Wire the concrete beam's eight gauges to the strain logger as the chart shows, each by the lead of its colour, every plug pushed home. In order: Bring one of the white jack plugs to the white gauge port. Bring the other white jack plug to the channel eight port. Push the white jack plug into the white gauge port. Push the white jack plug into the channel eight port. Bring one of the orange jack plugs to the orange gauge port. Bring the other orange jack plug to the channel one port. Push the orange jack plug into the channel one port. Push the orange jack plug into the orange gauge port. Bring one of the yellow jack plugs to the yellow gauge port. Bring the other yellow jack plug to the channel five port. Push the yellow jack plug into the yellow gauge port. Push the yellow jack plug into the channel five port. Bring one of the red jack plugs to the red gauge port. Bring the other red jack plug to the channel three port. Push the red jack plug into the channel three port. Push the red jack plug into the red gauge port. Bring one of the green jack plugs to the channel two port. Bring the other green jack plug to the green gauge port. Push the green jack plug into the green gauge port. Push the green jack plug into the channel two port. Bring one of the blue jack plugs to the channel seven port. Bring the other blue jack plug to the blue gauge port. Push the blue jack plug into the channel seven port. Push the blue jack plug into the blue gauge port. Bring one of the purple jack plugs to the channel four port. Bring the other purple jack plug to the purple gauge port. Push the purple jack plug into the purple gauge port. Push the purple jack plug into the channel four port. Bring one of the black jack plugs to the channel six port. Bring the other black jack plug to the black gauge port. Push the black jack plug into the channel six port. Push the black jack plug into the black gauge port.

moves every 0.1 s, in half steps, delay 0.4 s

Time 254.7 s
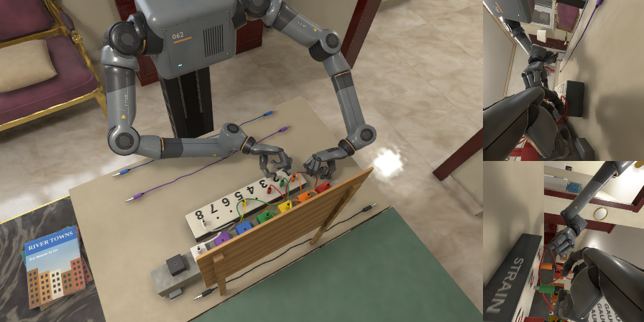C559 R548735380542542419590470532012t517526607i526567609m506544575r487540566e420703390 L581748381476571433597522489013t517474607i526433609m506457575r487460567e587685481

Rt500501500i500499500m500500501r500500501
Ri500498500m500501500r500501500
Ri500499501m500500501r500500501
Ri500499500
Rt501503499i500497499m500500498r500500498
Rt501500500i500499500m500500501r500499500
Rt500502499i500498499m500500499r500500499
Rt499500501i500501501m500500501r500500501
R501500496
R504502490t500499501
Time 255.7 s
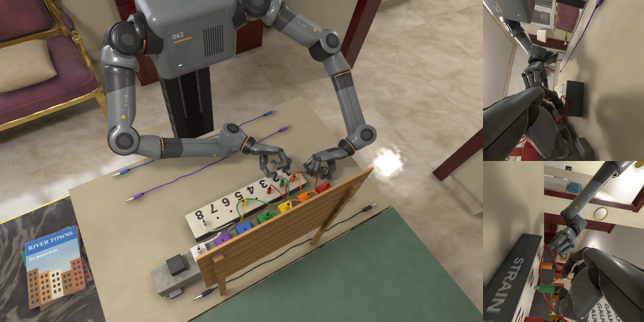C559 R548735380542542419590470532007t518530607i525562608m506544574r487540566e420703390 L581748381476571433597522489013t517474607i526433609m506457575r487460567e586685481

R509504481
R511506475500498500500t500503500i500497500
R511506478t500505500i499495500
R507506483i500495500
R505504491t500503500i499495500
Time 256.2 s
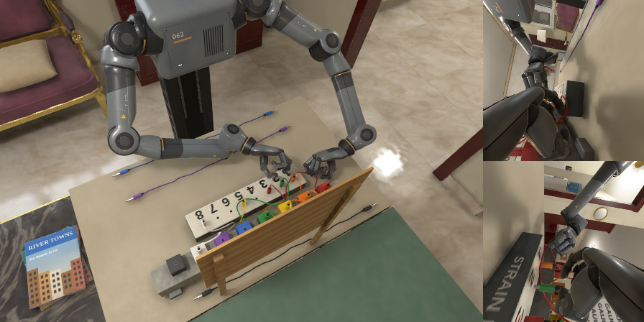C559 R548736378542542420590470532007t517530608i525563609m506544575r487540566e421703390 L581748381476571433597522489013t517474607i526433609m506457575r487460567e586685481

Rt500502500i499495500
Rt500502500i499495500
Rt500498500i499495500
Rt500501499i500499499
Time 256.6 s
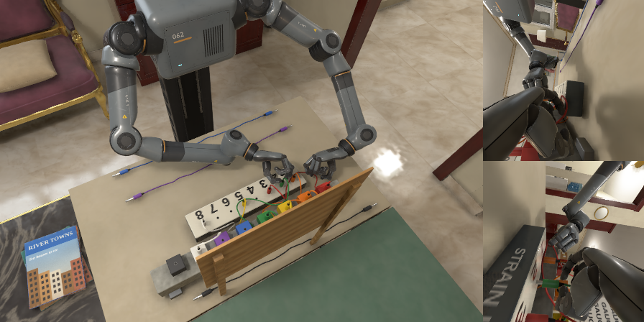C559 R551737374543542420590470533000t517534608i525558609m506544575r487540566e422703390 L581748381476571433597522489013t517474607i526433609m506457575r487460567e586685481

R499502499t501506498i500495497m500500497r500500497
R499506499
R499510499t501506498m500500497r500500497
R500516500i500494497m500500497r500500497
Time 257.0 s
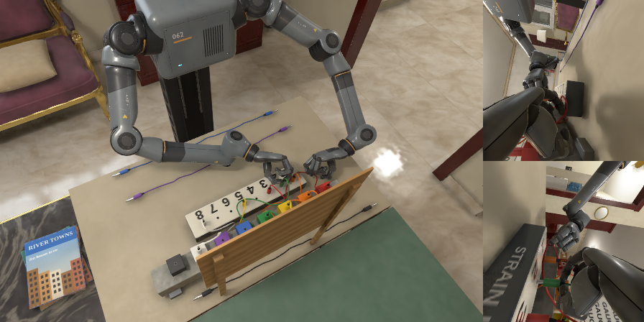C559 R551737374543542420590470533000t517534608i524553610m506544575r487540566e422703390 L581748381476571433597522489013t517474607i526433609m506457575r487460567e586685481

R500524500t501506498i499493496m500500497r500500497e504502501 L500502500
R499530499t502506498m500500497r500500497
R497534497m500500497r500500497
R497536497m500500497
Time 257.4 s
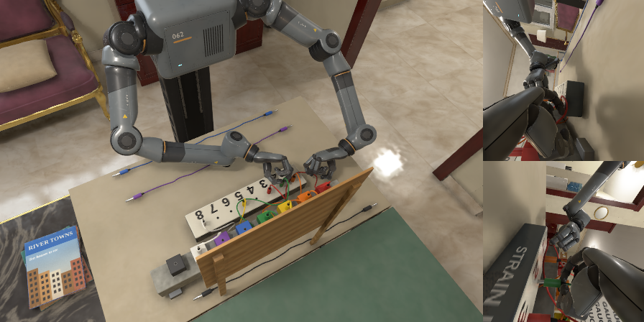C559 R551738374543541420590470533000t516536607i525554610m506544571r487540563e422703390 L581748381476571433597522489013t517474607i526433609m506457575r487460567e586685481

R500530497m500500497r500501498
hold
Rm500501498r500501498
hold
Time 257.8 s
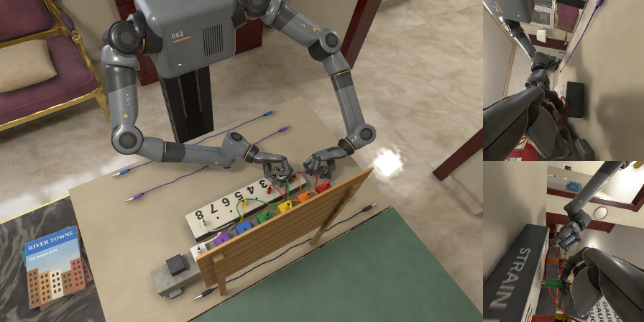C559 R551740374543541420589469533000t515537607i525554609m506544568r487540560e423703390 L581748381476571433597522489013t517474607i526433609m506457575r487460567e586685481

hold
R499518499m500500499r500501499 L501498496
R499514499 L501492496
R499510499 L500484497
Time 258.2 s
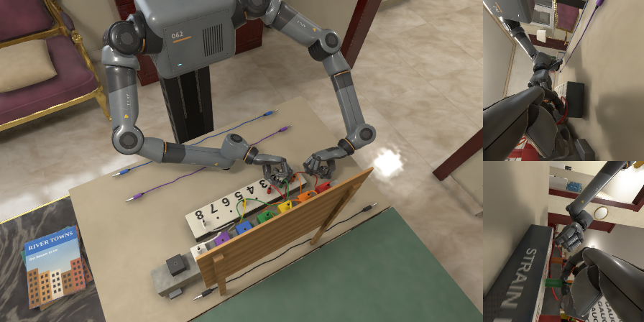C559 R551741374543541420589469533000t515537607i525554609m506545564r487542557e423704391 L581748381476571433597522489013t517474607i526433609m506457575r487460567e586685481

R499506499 L500478497
R497502500t502501499i500498498m500499502r500499503 L499472499
R497498503t502495500i501506499m500500506r500499505 L496468502
R494494510t501490500i501512499m500498509r500496507 L494468510504500498500
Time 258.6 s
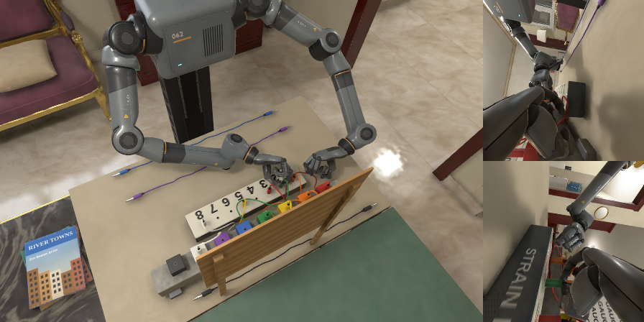C559 R551741374543542420589469533000t516537607i525554609m506545563r486543556e423704391 L581746381476571433597522489013t517474607i526433609m506457575r487460567e587684481

R490490520501498501500t500490501i501512500m500499508r500498507 L493470520508500497500
R482486538501494501500t500493501m500500506r500500506 L491472532512502495500
R475482553503490503500 L488476540517502493500
R463480560506484505500t500499500e461478487 L487480542521502492500
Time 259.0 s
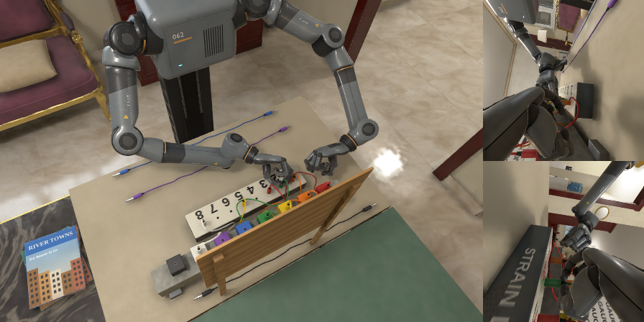C559 R551740374543542420590470533000t517534607i525557608m506544567r487541560e422704390 L580741381477571434597522489013t517474607i526433609m506457575r487460567e589681483

R453480562509480508500 L485484541522504490500
R442484553512476511500i500499500 L484488536521504492500
R432486544512470513500 L482490535522504493500
R424488534511468515500 L482492535524506491500
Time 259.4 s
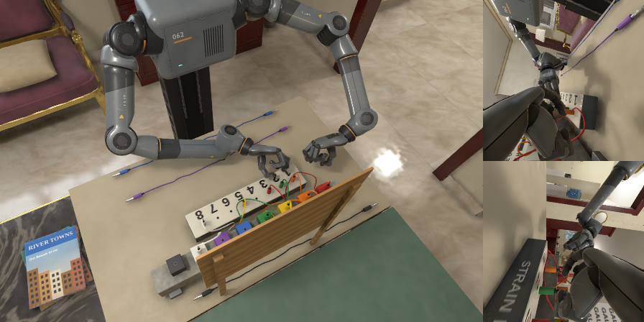C559 R545737385548545425588471539013t517526608i526567609m506544575r487540567e415701389 L578735390481580444598517491013t517474607i526433609m506457575r487460567e592672491

R421492526511468515500 L484492536522506490500
R419494522509468516500 L482494538521506492500
R416496519508468518500 L481494539522506493500
R415498518507468519500 L480496538522506493500
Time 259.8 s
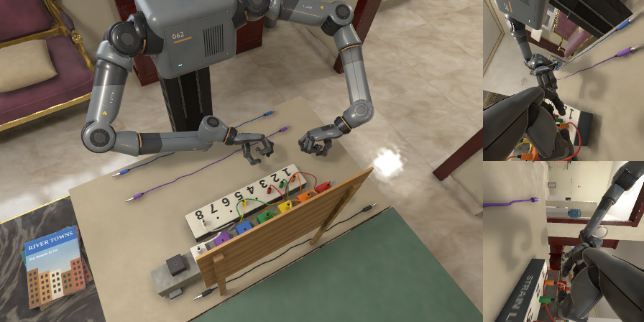C559 R532734395556554438582475552013t517526608i526566609m506544575r487541567e405694386 L575733397484589456599513490013t517474607i526433609m506457575r487460567e594666493

R413500514506468521500 L480496538522508493500
R413500511506468521500 L478498540522508493500
R414500509504470522500 L477498541521508492500
R414502509503470524500 L476500543519510493500
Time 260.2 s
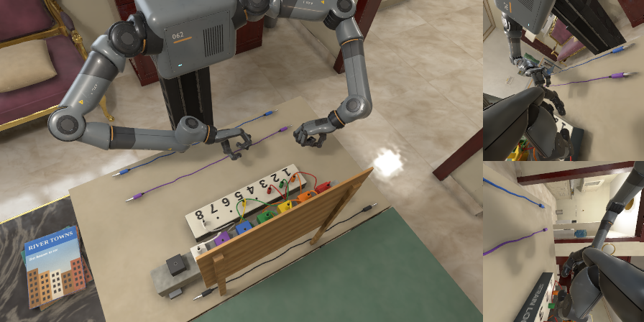C559 R515733400562565456570481569013t517526608i526566609m506544575r487541567e388679386 L571732406489595472599508488013t517474607i526433609m506457575r487460567e594661494

R414504507502470525500e474436517 L474500544519510493500
R415504505500472527500e477446520 L474502544519510493500
R414506504499474528500 L474502544519512493500
R415508502500474530500 L471504544519514493500
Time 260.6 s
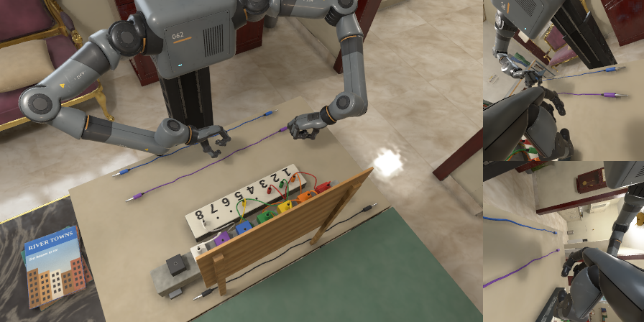C559 R493734404558577473552490585013t517526608i526566609m506544575r487541567e376659390 L565732417494599490598504482013t517474607i526433609m506457575r487460567e595657495

R417508504500474530500 L470506546519514493500
R416508501499476531500 L470508549518514492500
R418508499498478533500 L469508550517514493500
R421510499498478533500 L468510549517516493500e501496490
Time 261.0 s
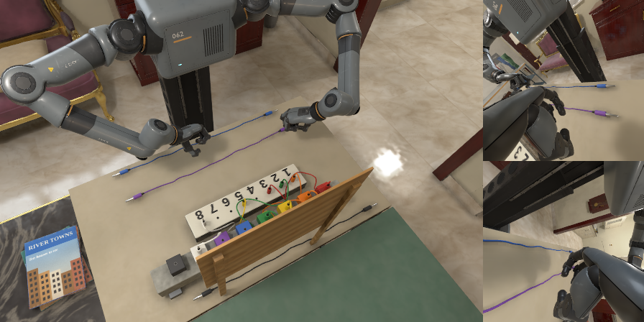C559 R474735406547587483535499594013t517526608i526566609m506544575r487541567e371649395 L560732427500600504596501473013t517474607i526433609m506457575r487460567e595655494

R421512499496478534500 L468514549515516492500
R423514496496480534500 L468516549512518492500
R425516495498482536500 L465518549512518492500
R426518496497484537500 L465522549512518492500
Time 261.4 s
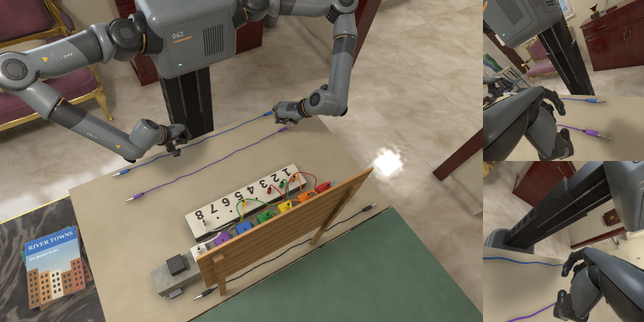C559 R456737406529595488517507598013t517526608i526566609m506544575r487541567e368643399 L553735439507598517593500463013t517474607i526433609m506457575r487460567e595655493

R429518493497484537500 L466524545509520492500
R430520491497486537500e512506484 L466528545508520491500
R433524488498488538500e518512476 L467532540508520491500
R434532484498488538500e522522472 L469540534505522491500
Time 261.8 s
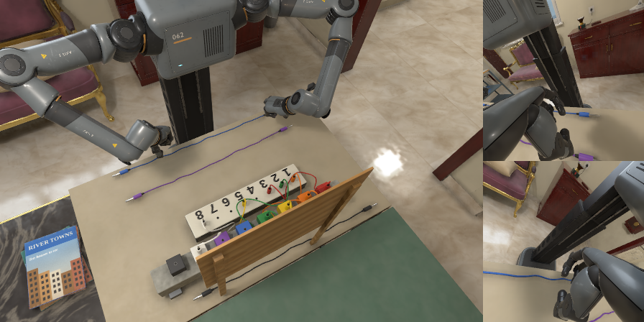C559 R439741406506599488501512599013t517526608i526566609m506544575r487541567e368643399 L546739450516596524587498451013t517474607i526433609m506457575r487460567e594657491

R436540478499488537500e525528469 L473544527502522491500
R443542474499490531500 L478540518502518491500
R453542474497494527500 L482536511501514493500
R466534481498496520500 L488528508501510496500
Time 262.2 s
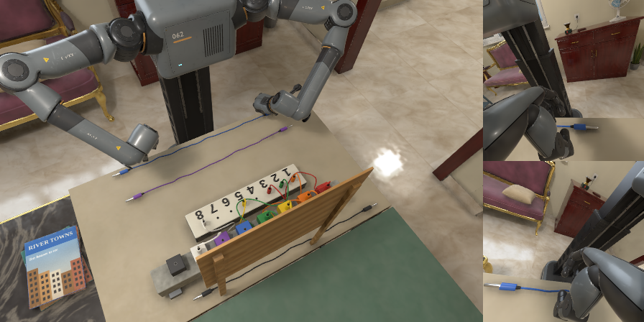C559 R425745404484598486489512599013t517526608i526566609m506544575r487541567e370644397 L540745458525593526579496439013t517474607i526433609m506457575r487460567e594660486

R478524486499496513500 L493518505500508497500
R490512494499498507500 L497508503
hold
hold
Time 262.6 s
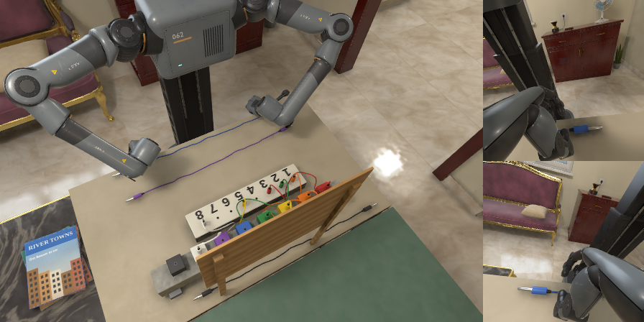C559 R413754399465592484480509598013t517526608i526566609m506544575r487541567e375650391 L536753461534591523570492429013t517474607i526433609m506457575r487460567e592667479

hold
R493504496 L506506502
R487512494500498500500 L513512506
R481520491 L522518511501502499500
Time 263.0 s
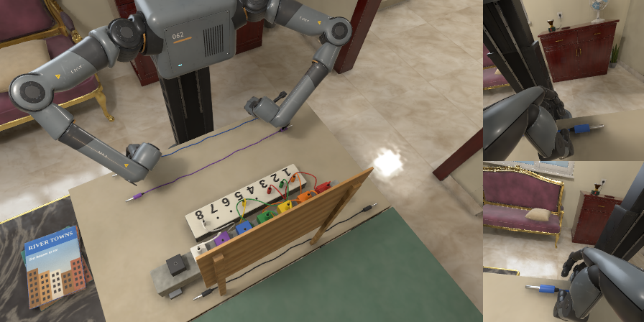C559 R411756398461590483479509597013t517526608i526566609m506544575r487541567e377652389 L535755462536591522568491427013t517474607i526433609m506457575r487460567e591669477

R478524491500498500500 L525524514
R483524493 L519526512500502500500
R488520495 L513524506
R496514496 L506518502
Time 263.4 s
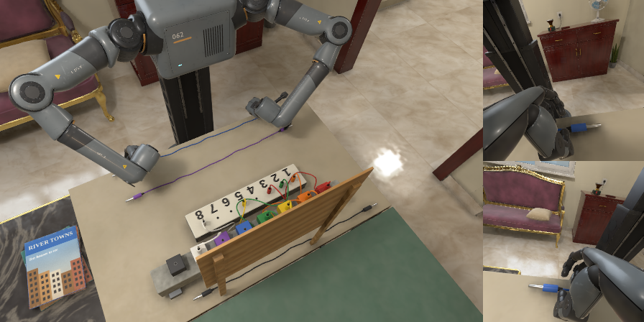C559 R409758397461590483478509597013t517526608i526566609m506544575r487541567e376653389 L537757463536591522568491427013t517474607i526433609m506457575r487460567e591669478

R499510499 L501510501
L500504500
hold
Rt500503500i500498500 Lt500498500i500502500
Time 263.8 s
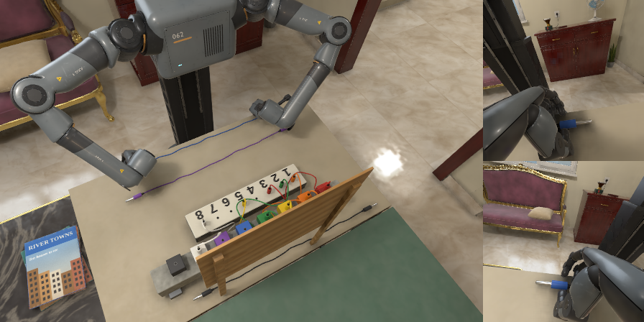C559 R405763395461590483477509597013t517526608i526566609m506544575r487541567e377655389 L541763465536591522567491426013t517474607i526433609m506457575r487460567e591671480

Rt500505500i499495500 Lt500495500i500504500
Li500504500
Ri500495500 Li499504501
Rt500502500i500495500 Li499504501
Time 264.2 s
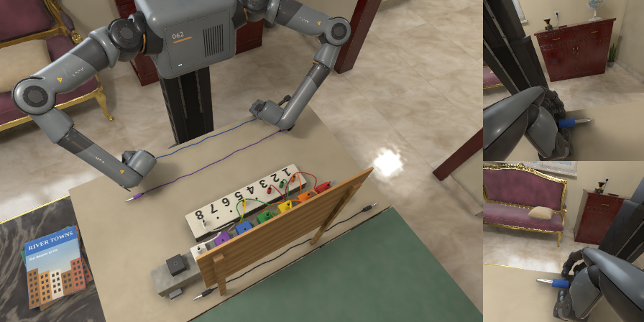C559 R405763395461590482477509597013t517526607i526566609m506544575r487541567e377655389 L541763465536591522567491426013t518474607i526433609m506457575r487460567e591671480

Ri500495500 Li499504501
Rt500502500i500495500 Lt499498501i499505500
Rt500499500i500499500 Li499505500
Rt500503499i500497498m500500499r500500499 Lt500500501i500503500
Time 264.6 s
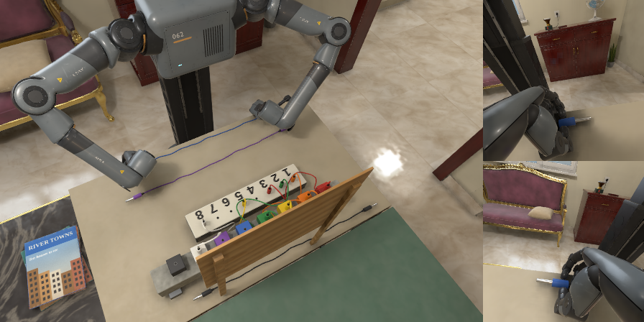C559 R405763395461590482477509597005t518530607i525559609m506544575r487541567e377655389 L541763465536591522567492426005t518469607i525438609m506457575r487460567e591671480

Rt500506498i499495497m500500497r500500497 Lt500499500i500502499
Lt500496498i500505497m500500497r500500498
Ri500494498m500500497r500500497 Lt500494498i499507496r500500497
Rt501506498m500500497r500500497 Lm500500497
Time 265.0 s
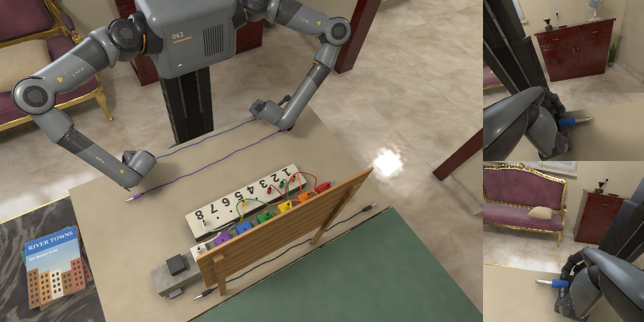C559 R405764395461590482477509597003t518530607i525557609m506544575r487541567e377655389 L541763465536591522567492426003t518468607i525442610m506457575r487460567e591671480

Rm500500497r500500497 Lm500500497r500500497
Ri500494497m500500497r500500497 Lm500500497r500500497
R500502500 Lm500500497r500500497
Rm500500497r500500497
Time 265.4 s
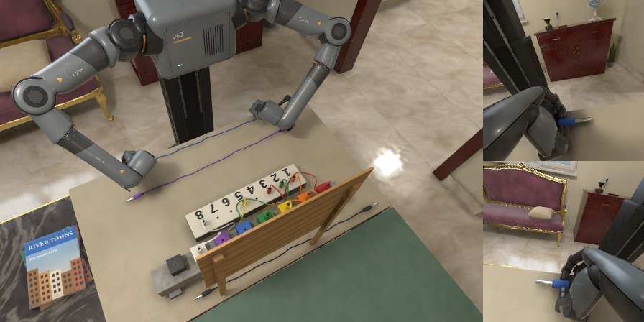C559 R405764395461590483477509597002t517531607i525556609m506544571r487541563e377655389 L541763465536591522567491426001t518468607i525444608m506456572r487460564e591671480

Rt501509497i499492495m500500497r500501498 Lt500492497i499508496m500500497r500500497
R500498500t502516493i499485490 L500500500t502485493i499514491r500499498
R500492500t504524488i499479484r500501499 L500494500t503477488i498521485m500499498
R504480498t504522489i498480486m500501498r500501499 L498484496499500501500t504476488m500499498r500499499
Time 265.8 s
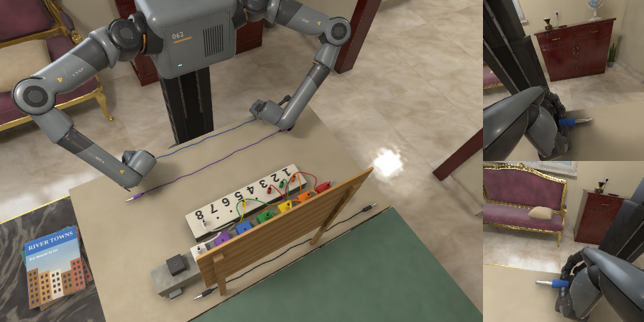C559 R405764395461590482477509597002t517532607i525556609m506544568r487541560e377655389 L541763465536591522567491426001t518468607i525444608m506456568r487460561e591671480

R510466498501502499500t505518491i499484489r500501498 L498470493496498502500t505480490i499517488m500499498r500499498
R520450496504508498500t505514494i499487492m500500497r500501498 L496454486495496503500t505485493i499514491m500500497
R529436491505512497500t504511496i499489494m500501498 L494444479492496506500t505489496i499511494m500500497r500499498
R540428485507518495500t505513495i499488493m500500499 L495440472486492506500m500499499
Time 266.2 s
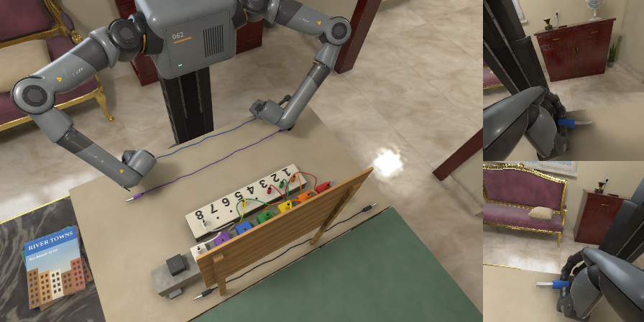C559 R406761395461590483477509597000t515534607i525555608m506544565r487542558e376654390 L541761464536591522567491426000t514466606i525445608m506456565r487459559e591670480

R547426477507524493500t505515493i499485491 L495438466484490509500r500499499
R552430474506530490500t506518491i499483489m500500501 L496442465478488513500m500500501
R555436471505534488500t506520489i499481486 L498450466477486514500t505487494i499512493
R559440470501534487500t506522488i498480485 L499454465475484516500t505485493i499514491
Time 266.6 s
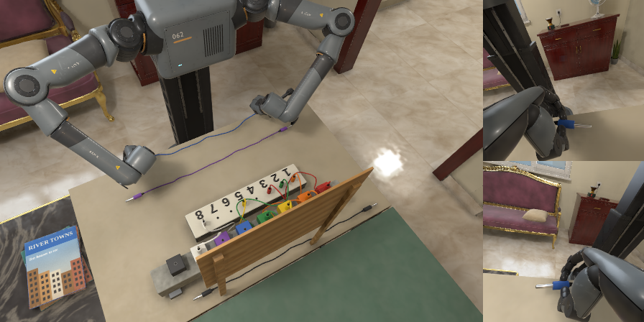C559 R412748393462592489486506599000t514533607i525555609m506545562r486543556e374648392 L540750460532593516570489430000t514466607i525445609m506455562r486458556e593663484

R559446467496532486500t507524486i498478483 L499458462475484516500t505487494i499512493
R558452468494532486500 L499460462474484514500
R556456467492530485500 L499460459474484514500t505485493i499514491
R556460467489530482500 L500460457475484516500t505487494i499512492
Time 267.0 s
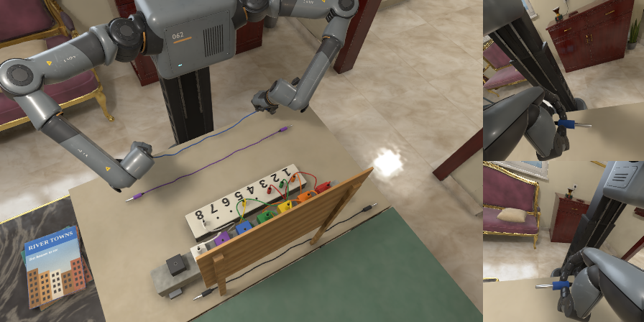C559 R422736388468595500507503600000t514533607i525554609m506545563r486543556e373645393 L539739453522597505577485438000t514466607i525445609m506455563r486457556e595656491

R553464470488530481500 L499460456475484516500t505485493i499514491
R553466470485528481500 L500460455475484516500
R552470471485526481500 L500462452475482516500
R549474472485524481500 L501462450475482516500t506483491i499516489
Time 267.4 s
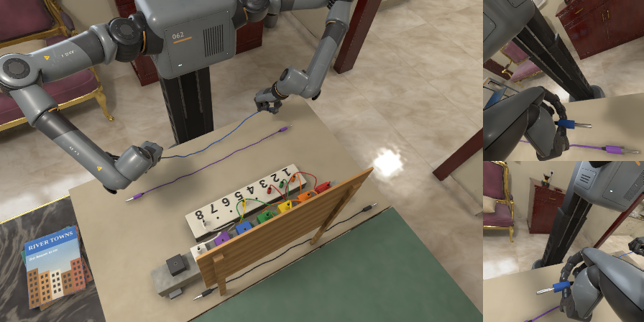C559 R437724380480598501533506594000t511535607i524553609m506545563r486543556e373642394 L539729442510598486587484453000t514466607i525445609m506455563r486457556e594648503

R546478472483524480500 L500462449477482514500t507480489i499518487
R545480473482524478500 L500464446475480513500t507478488i498520485
R544482475480524477500 L498464445475480513500t507476486i498522483r500500501
R544484475480522477500 L499464443477482514500
